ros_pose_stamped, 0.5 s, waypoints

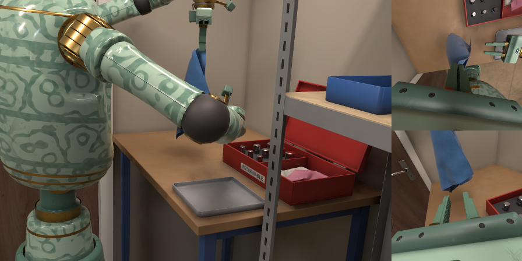R 425 -60 163, 15 97 -20, 99 -16 -1, 28. L 459 71 366, 0 1 -100, -40 -92 -1, 3. Base. Camera -117 -1176 449, 40 88 -25, 91 -40 5
right_pose: {position: {x: 0.4248, y: -0.0601, z: 0.1633}, orientation: {x: -0.591, y: -0.500, z: -0.479, w: 0.414}}
right_gripper: {position: 0.0276}
left_pose: {position: {x: 0.4595, y: 0.0714, z: 0.3662}, orientation: {x: -0.979, y: 0.203, z: 0.003, w: 0.004}}
left_gripper: {position: 0.0028}
base: {forward: 0.0000, left: 0.0000, turn_left: 0.000}

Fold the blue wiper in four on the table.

right_pose: {position: {x: 0.4258, y: -0.0580, z: 0.1661}, orientation: {x: -0.587, y: -0.502, z: -0.478, w: 0.418}}
left_pose: {position: {x: 0.4670, y: 0.0712, z: 0.3668}, orientation: {x: -0.940, y: 0.341, z: 0.002, w: 0.000}}
left_gripper: {position: 0.0050}
